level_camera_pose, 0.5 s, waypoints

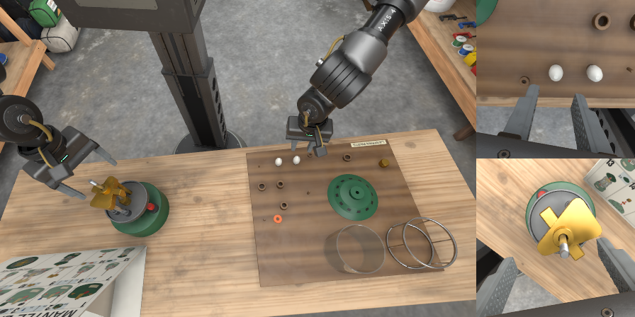R -360 472 198, 10 99 -7, -53 -1 -85, 87. L 151 610 337, 0 100 1, -99 0 13, 36. Base. Camera 735, -6 89 45, 100 6 0
R410618299510599493447499415087 L538652334500600501401500513036 B500500500

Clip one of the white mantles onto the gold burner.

R407620310531592478405528483087 L538659334500600501401499512036
